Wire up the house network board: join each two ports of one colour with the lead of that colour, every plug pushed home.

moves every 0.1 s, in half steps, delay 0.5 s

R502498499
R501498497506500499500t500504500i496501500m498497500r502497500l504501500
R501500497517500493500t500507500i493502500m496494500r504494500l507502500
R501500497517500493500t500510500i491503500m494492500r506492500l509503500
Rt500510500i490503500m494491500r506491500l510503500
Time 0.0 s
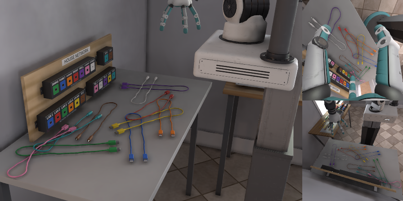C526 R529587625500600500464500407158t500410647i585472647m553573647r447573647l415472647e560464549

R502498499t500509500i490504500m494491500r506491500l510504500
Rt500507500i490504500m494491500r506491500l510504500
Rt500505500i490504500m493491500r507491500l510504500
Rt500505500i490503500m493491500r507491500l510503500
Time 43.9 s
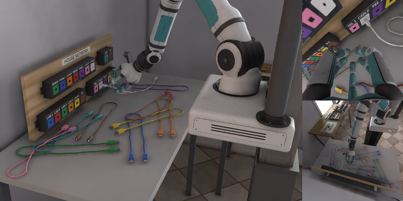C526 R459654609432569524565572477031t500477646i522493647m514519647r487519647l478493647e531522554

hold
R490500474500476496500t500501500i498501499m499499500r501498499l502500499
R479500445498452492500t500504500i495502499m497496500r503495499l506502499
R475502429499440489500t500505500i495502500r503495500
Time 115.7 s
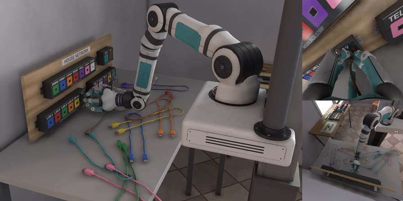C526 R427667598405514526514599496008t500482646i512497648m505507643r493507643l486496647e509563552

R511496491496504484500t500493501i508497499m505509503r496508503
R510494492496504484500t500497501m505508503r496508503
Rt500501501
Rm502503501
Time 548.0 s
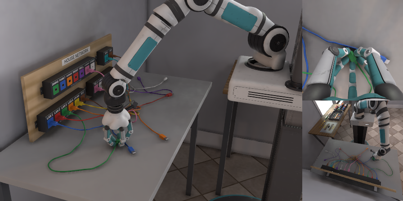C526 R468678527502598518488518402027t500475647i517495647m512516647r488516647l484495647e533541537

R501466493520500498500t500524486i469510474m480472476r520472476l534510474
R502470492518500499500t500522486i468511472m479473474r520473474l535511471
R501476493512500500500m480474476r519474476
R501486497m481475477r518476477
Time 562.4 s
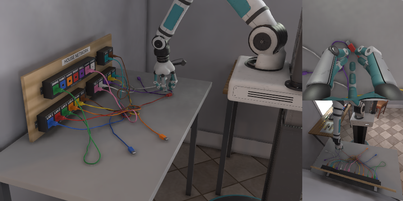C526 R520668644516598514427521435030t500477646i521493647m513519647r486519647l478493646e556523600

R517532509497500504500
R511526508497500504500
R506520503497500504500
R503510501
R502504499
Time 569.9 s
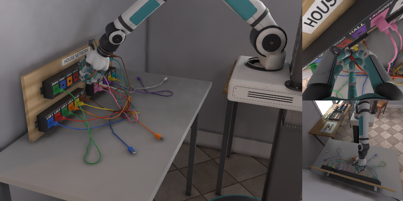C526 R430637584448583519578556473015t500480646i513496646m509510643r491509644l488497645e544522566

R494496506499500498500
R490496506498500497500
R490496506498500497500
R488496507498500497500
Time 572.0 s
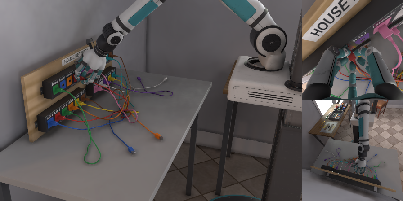C526 R426636586442579522574562473032t500477647i523493646m514520647r486520647l477493646e543523566

R505502502503500510500
R505500502503500510500
R505500502505500513500
R504500500505500518500
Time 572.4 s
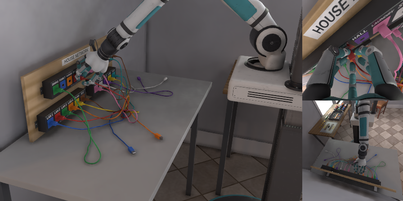C526 R427636586437574524569568475031t500477647i523493646m514519647r486519647l478492646e543523565

R506500499505500518500
R506500499506500519500
R507502501509498525500
R507504501510498531500
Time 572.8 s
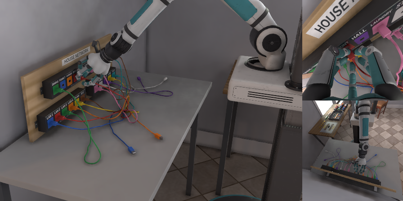C526 R427637586431568526564574477031t500477647i522493646m514519647r486519647l478492646e543523565

R506500499506500524500
R503498498504500511500
hold
R504500503500500500500
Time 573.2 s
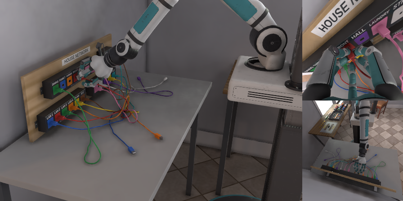C526 R428637585422556529553583481031t500477647i522493646m514519647r486519647l478492646e542524564

Rt500502500m499499500r501499500
R505498502t500505500i496501500m497496500r503496500l504502500
Rt500506500r503495500
R504496500t500506500i496502500m497495500r503495500l504502500
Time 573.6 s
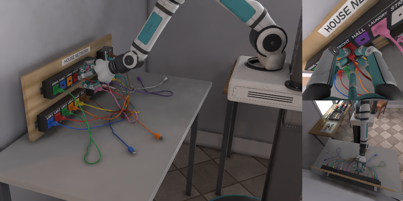C526 R428637585415543530541590486031t500477647i522493646m514519647r486519647l478492646e540526563

Rt500506500i495502500m497495500r504495500l505501500
R501496502t500506500i495502500m497495500r504495500l505501500
R497496504t500504500i495501500m496495500r504495500l505501500
R493496504t500500499i495502500m496495499r504495499l505502500
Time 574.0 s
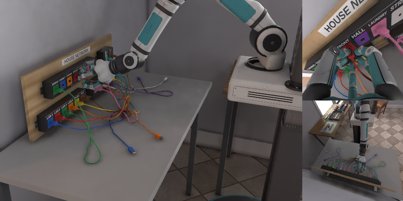C526 R428637585415544530541590485026t500479647i521493647m512517647r488517647l479493647e540526563

R490496506t500501499i499500500m498498499r501498499l501501500
R482494508t500513492i483505489m489485488r511484487l516505489
R475492512t500527482i466510471m479471470r521470469l533510472
R468490513t500536470i456513452m473462450r527460449l543513453
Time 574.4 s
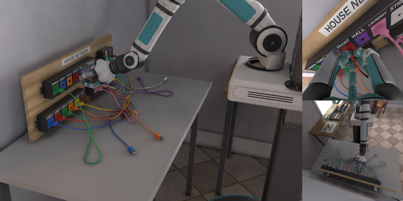C526 R428637585415544530541590485013t500486647i515495647m509512647r492512647l484495647e540526563

R460486515t500534471i457512454m474462452r525461452l542511455
R460486515l542510455
Rm477463455
R469492515
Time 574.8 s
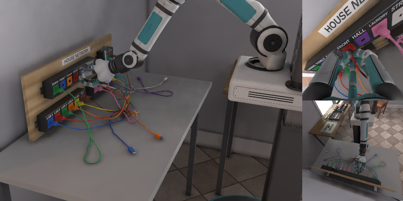C526 R427637585416545530542589485009t500488646i513497646m507511647r494511647l487497646e540527564

hold
hold
hold
hold
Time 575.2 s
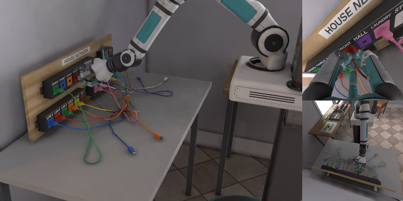C526 R426636586416546530544589485005t500491644i512499645m504510644r496510645l487499645e540527564

hold
R477494513t500530474i460510458m478464458r523464457l541509459
R486496508t500517486i472506476m486476477r515475476l528505477
R496498505t500497498i496499495m501496496r500496495l505499495
R503498501t500487502i509494501m509508502r491508501l491495501
R507496501t500486503i510494502m511510503r490510503l490495502
R511494499t500486503i511494502m513512504r489511504l490494502
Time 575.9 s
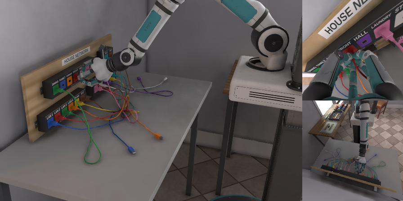C526 R426636586417547529544588484005t500491644i512499645m504510644r496510645l487499645e540527564

R516492496t500495502i506498502m507507503r494507503l495497502
R521488493499500498500t500500501i501500500m501502500r499502500l499499500
R530472492496500484500t500502500m498499500r501499500l501501500
R538458490491500471500
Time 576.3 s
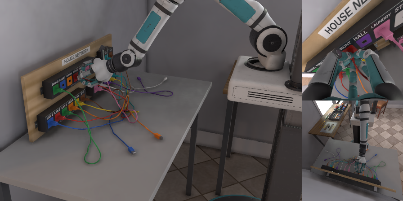C526 R426637586416545530542589485013t500484644i516496645m507512643r493512644l484496645e540526564

R539458488489500472500
R537470489490500478500
R535478490492500482500
R535478490495500482500
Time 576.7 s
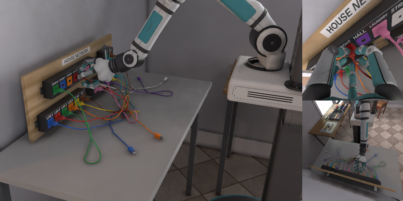C526 R430635584417546530544589485034t500476647i523492647m515520647r485520647l477492647e544522563

R539480488495500487500
R547488485
R542496488
R522498495
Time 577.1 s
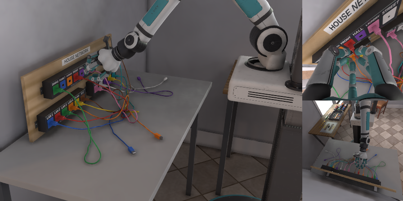C526 R438628582427563526559578479031t500477647i522493646m513519647r486519647l478493647e554513562

hold
hold
hold
R514498497
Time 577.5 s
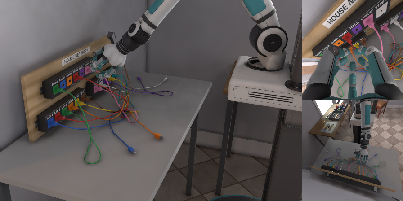C526 R446625578432569524565572477031t500477647i522493646m513519647r486519647l478493646e561508561

R526498493
R529496491
R527498494
R517500497
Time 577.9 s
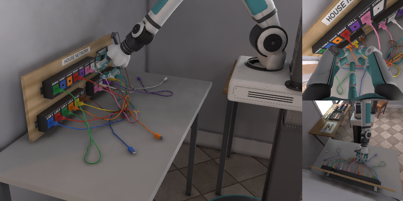C526 R448625578432569524565572477031t500477647i522493646m513519647r486519647l478493646e561508561

hold
hold
hold
B501497500
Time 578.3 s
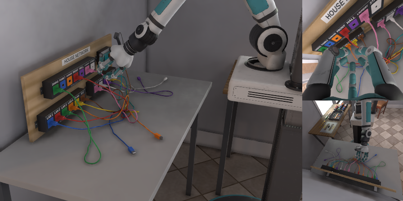C526 R452625576432569524565572477031t500477647i522493646m513519647r486519647l478493646e564506560

B505488500
B510475500
B516462500
B520452499
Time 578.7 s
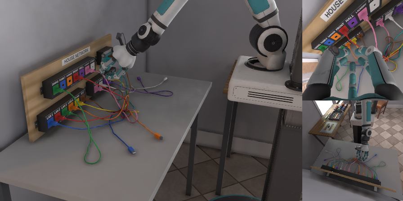C526 R453625576432569524565572477031t500477647i522493646m513519647r486519647l478493646e564506560

B522446499
B522445499
B522447500
B520452500
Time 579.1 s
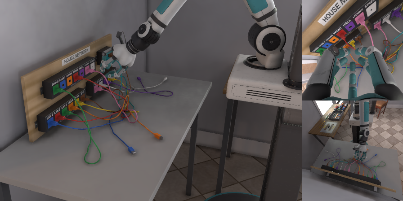C526 R453625586432569524565572477031t500477647i522493646m513519647r486519647l478493646e564506571

B517460499
B512471499
B506484500
hold
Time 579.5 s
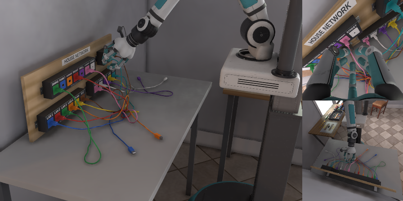C526 R452625613432569524565572476031t500477647i522493646m513519647r486519647l478493646e563506596

hold
hold
hold
hold
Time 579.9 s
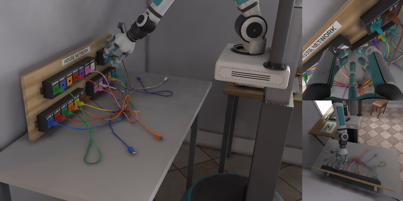C526 R451625628432569524565572476031t500477647i522493646m513519647r486519647l478493646e562506611

hold
hold
hold
R537498493500502500500
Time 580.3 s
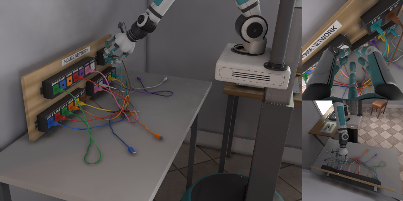C526 R451625626432569525565572477031t500477647i522493646m513519647r486519647l478493646e562506611

R570498491499506498500
R578498512497520495500
R570500539494532490500
R564504554492538486500
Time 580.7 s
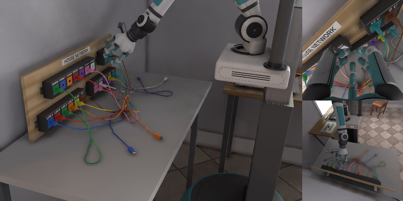C526 R451625627432569524565572476031t500477647i522493646m513519647r486519647l478493646e562506611

R560502567492544486500
R560504574490548487500
R563502584488554486500
R568502593485558485500
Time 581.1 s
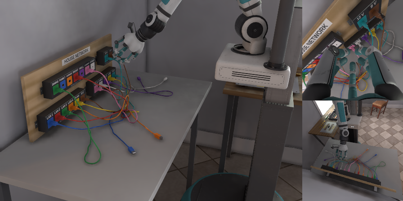C526 R466625630438572532564569466031t500477647i522493646m513519647r486519647l478493646e570502610

R572502597481562486500
R572502602480562488500
R572504602479562491500
R572504602478564494500
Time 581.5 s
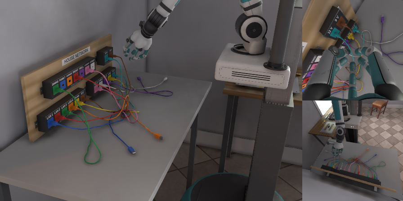C526 R479626646459580544553560440031t500477647i522493646m513519647r486519647l478493646e573500613

R574502601479562496500
R574500601479562500500
R573510599480560502500
R571524598481558504500
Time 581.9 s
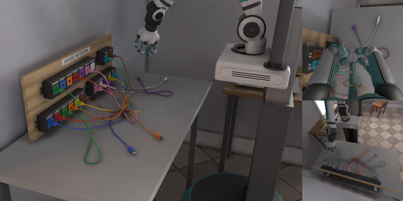C526 R495627667487589543524545414031t500477647i522493646m513519647r486519647l478493646e574501620

R557552578484548504500
R540586551490532503500
R521610525497516502500
R508618510500506500500
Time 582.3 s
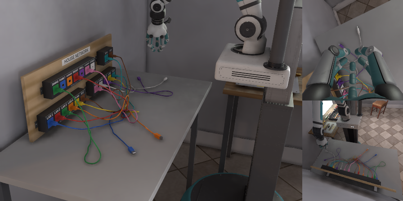C526 R511629688505596529481530406031t500477647i522493646m513519647r486519647l478493646e574502630

R503604501
R501582497
R501556497
R503536498
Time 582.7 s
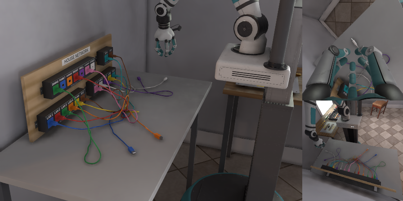C526 R520646701509598518456520412031t500477647i522493646m513519647r486519647l478493646e567510644

R502518499
hold
hold
R502498499
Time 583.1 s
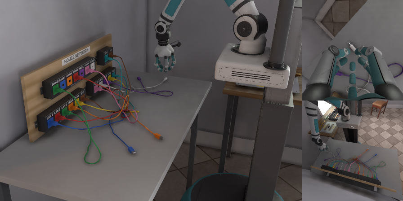C526 R520666701510598518456521413031t500477647i522493646m513519647r486519647l478493646e558520651

hold
hold
hold
R503502501500498500500
R506516503497492502500
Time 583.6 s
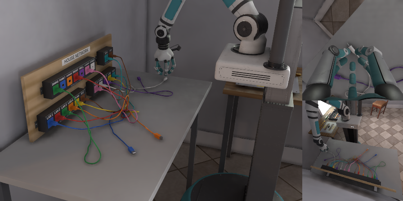C526 R520668701510598519456521413031t500477647i522493646m513519647r486519647l478493646e557522652

R508530507491488505500
R509536511485490506500
R509532516482496508500
R507526512486500508500
R503520505491500505500
R502510499
R503506498t500501500
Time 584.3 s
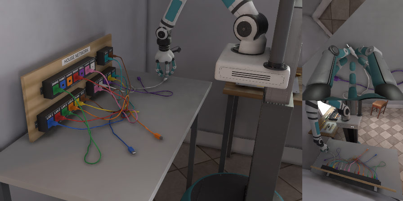C526 R521673702507599515461516409031t500477647i522493646m513519647r486519647l478493646e557525657

hold
R502502499
hold
Rr501500500
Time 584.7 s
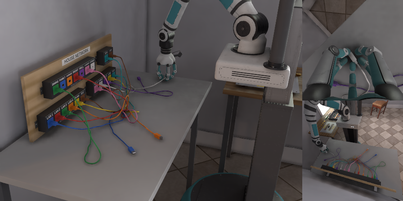C526 R522678704503600505462506408031t500476647i522493646m513519647r486519647l478493646e557529661

Ri499501500m500499500r501499500l501500500
R501502497i496502500m498496500r503496500l505501500
R501500497
Ri495501500m497496500l505502500
Ri495501500m497496500r503496500l505502500
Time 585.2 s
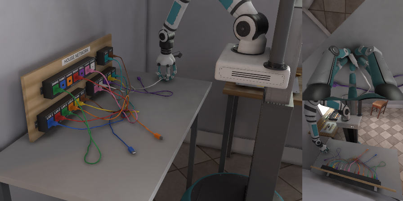C526 R522679704502600505461506408030t500477647i522493646m513519646r486518646l478493646e557529662

Ri495501500m500501500r500501500l505502500
Ri495502500m500501500r500501500l505502500
Ri495502500l505502500
Ri495502500l505502500
Rt500501500i498500499m499499500r501499500l502500499
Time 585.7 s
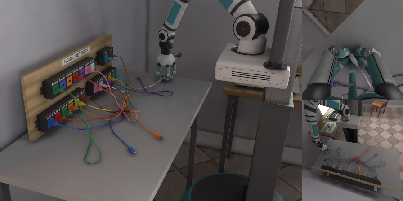C526 R522678703502600505462506408025t500477647i518494647m512516647r488515647l483494647e557529661

Rt500504498i494502496m496495497r504495497l506502496
R503502498502500499500t500506498i492502495m495493496r505493496l508502495
R503500496513500495500t500505498i496501496m497496497r503496497l505501496
R501496493524500489500t500502500i502499499m499500500r501500500l498498499
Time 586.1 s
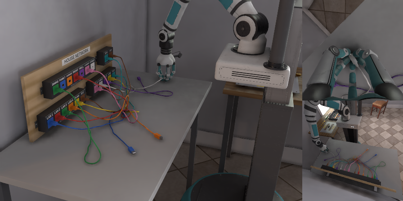C526 R522679703502600505462506408025t500477647i514496647m512516647r489515647l487496647e557529661

R499496489530500488500t500500501i506497500m501503501r499503501l494497500
R497494490532500487500i506497501r498503502l493496501
R498496492532500487500m501504501r498504501l494497501
R498496492535500485500m501503501l497499500
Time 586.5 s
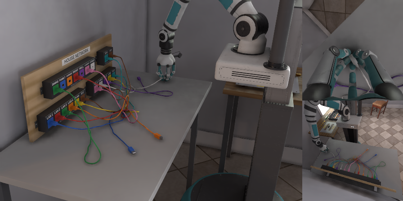C526 R522679704503600507461508408020t500479646i512497646m511514646r490513646l488497647e556529660

R498496492539500483500r498503501l499500500
R497498495532500487500m501502501
R499498498516500496500
Rm501502501
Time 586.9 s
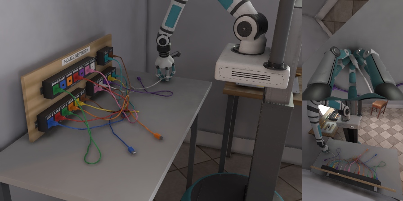C526 R522678702512595528464531412022t500480647i517494646m511515646r489515646l483494646e551528654

Rr499502501
Rt500501500
R502500499503500498500t500504500i496501500m498497501r502498501l504501500
R501502497509500495500t500505500i495502500m498496500r503496500l505501500
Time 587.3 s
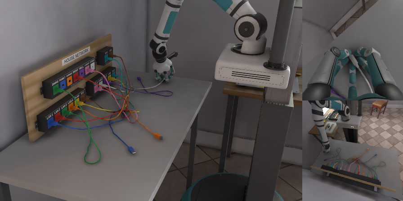C526 R521677701521584550468554422024t500480647i519494647m512516646r488516646l481494647e544531648

R500502496510500497500t500506500m497496500l505502500
R500502496t500500499i495502500m499500500r501500500l505502500
R501502497i495502500l505502500
Rt500499499i495501500l505502500
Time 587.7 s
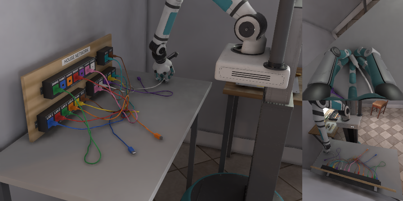C526 R521677702521584550468555423024t500481647i519494647m512517647r488517647l481494647e544532648

Ri494502499l502500499
Rt500505498i492502495m495495497r505495497l508503495
R502496499t500513493i482506487m488486489r511486489l519506487
R503488501497500502500t500519488i473508478m483478481r517478481l528509479
